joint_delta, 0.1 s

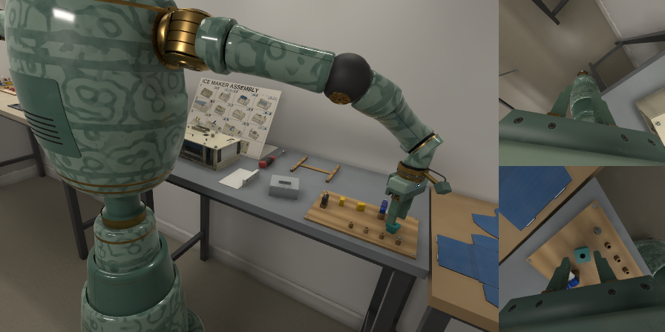R joints 73 78 -110 49 133 -68 99, 311 -709 916, -1 -1 -100, -91 42 1, 44. L joints 96 98 -111 138 104 -93 107, 254 387 1023, 0 0 -100, 61 -79 0, 38. Torso joints 428. Base. Camera -461 -666 1332, 80 43 -42, 50 -86 7

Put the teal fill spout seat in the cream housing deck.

R482495502493515518482500 B500500500
